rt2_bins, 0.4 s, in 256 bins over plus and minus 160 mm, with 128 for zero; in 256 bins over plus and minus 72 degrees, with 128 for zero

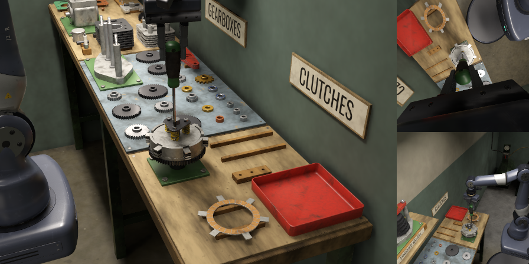R 428 77 307, -1 0 -100, -98 21 1, 31. Base. Camera 83 -880 715, 33 79 -51, 92 -39 0

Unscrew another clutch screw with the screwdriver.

0 130 127 128 129 128 219 206 128 128 128
